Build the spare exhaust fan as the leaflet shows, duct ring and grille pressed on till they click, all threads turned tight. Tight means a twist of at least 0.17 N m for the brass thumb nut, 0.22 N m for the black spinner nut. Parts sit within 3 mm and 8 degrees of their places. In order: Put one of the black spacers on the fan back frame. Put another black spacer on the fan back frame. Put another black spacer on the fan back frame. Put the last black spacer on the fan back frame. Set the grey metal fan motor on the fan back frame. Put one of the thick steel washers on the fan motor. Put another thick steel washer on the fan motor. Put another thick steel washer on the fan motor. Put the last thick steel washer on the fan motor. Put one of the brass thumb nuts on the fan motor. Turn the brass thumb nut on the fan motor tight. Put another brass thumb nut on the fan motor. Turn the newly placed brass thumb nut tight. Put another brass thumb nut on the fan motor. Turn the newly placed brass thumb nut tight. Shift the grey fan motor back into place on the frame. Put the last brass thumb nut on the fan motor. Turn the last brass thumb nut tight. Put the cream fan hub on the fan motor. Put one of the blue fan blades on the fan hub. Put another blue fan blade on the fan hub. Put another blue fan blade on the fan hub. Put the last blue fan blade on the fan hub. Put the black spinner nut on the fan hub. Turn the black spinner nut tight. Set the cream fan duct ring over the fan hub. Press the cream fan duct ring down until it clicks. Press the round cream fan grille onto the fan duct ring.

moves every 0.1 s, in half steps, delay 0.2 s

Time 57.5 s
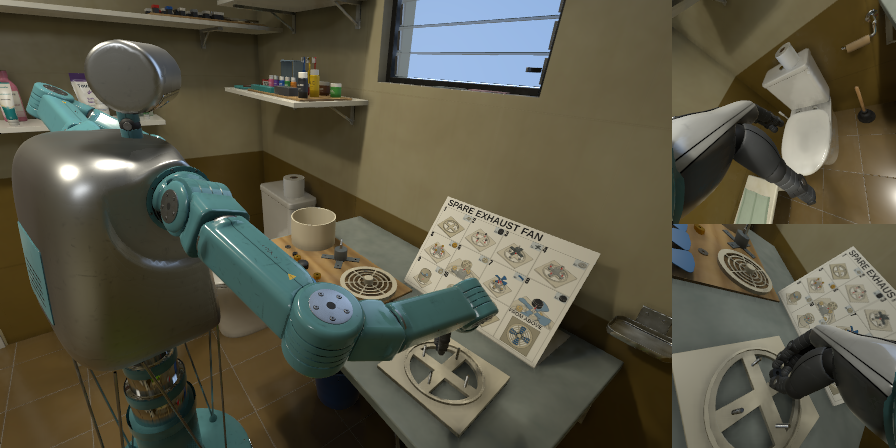C525 R570637393499600500534500594008t515534624i525559626m506555625e502577339 L369616558500600500472500404095t515512623i521394624m504394625e301534512

R524504473498512499500
R514504485498508499500t502509497i498492497m500498499
R508502494t501507498m500499499
R503500497
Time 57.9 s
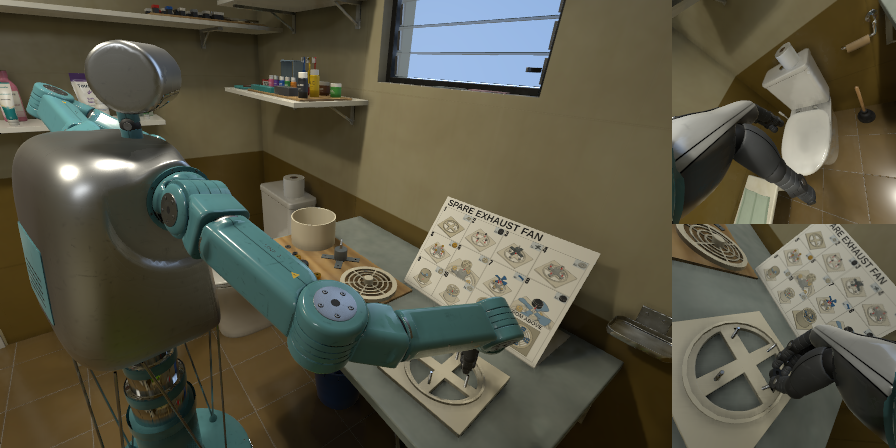C525 R579639383499600501547500588008t516534624i525559626m506555625e503577340 L369616558500600500472500404095t515512623i521394624m504394625e301534512

Rt502508498i498493498
R500500500
hold
hold
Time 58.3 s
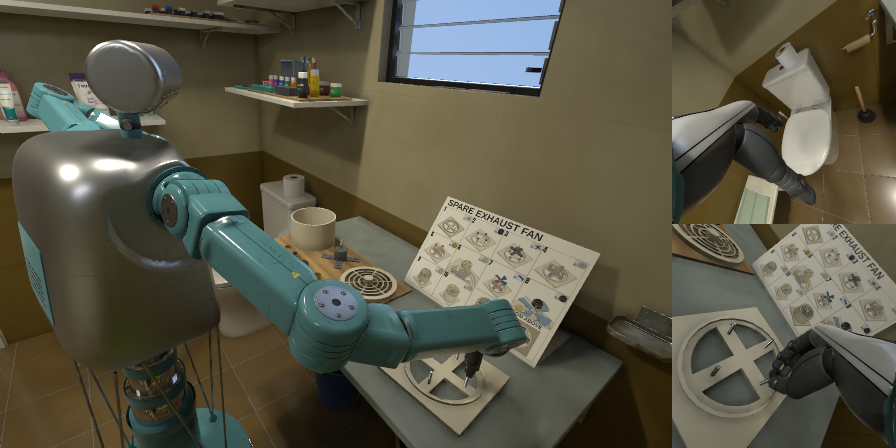C525 R580639382499600500549500587009t516533624i525559625m506556625e504578341 L369616558500600500472500404095t515512623i521394624m504394625e301534512

R499502498
R499504498
R497506495
R497508495
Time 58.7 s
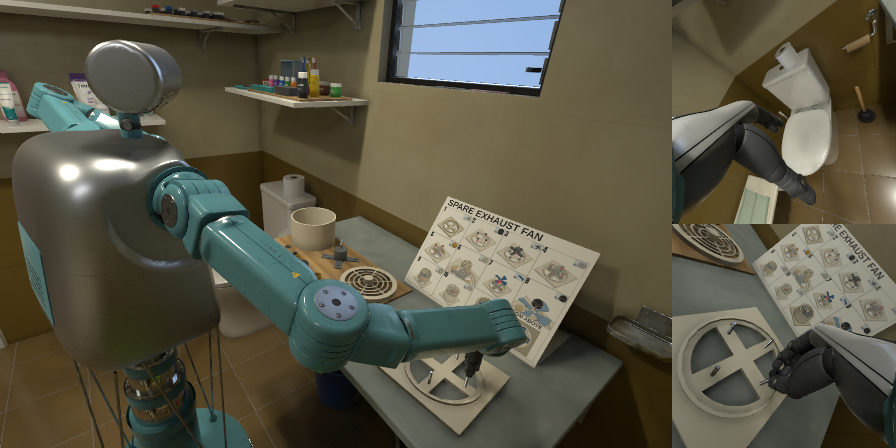C525 R580639382499600500549500587009t516533624i524559626m506556624e504578341 L369616558500600500472500404095t515512623i521394624m504394625e301534512

R499508498
R500508500
R500506500
R501506498
